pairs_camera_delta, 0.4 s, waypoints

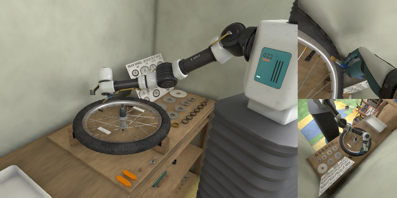R -234 -31 1253, 36 56 75, -73 -33 60, 8, tips 16 33 124, 25 56 125, 7 57 125, -10 43 56, -22 42 51. Base. Camera 1477, 4 -89 -45

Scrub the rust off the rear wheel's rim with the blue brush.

position x=-55 y=+17 z=-37 rotation rx=+0.6 ry=-16.5 rz=-7.7 grip=-8 thumb thumb_x=+2 thumb_y=+22 thumb_z=-8 index index_x=-3 index_y=-11 index_z=-4 middle middle_x=-1 middle_y=-10 middle_z=-5 ring ring_x=+0 ring_y=+0 ring_z=+0 little little_x=+1 little_y=-1 little_z=+1 | base forward=+0 left=+0 turn_left=+0.0
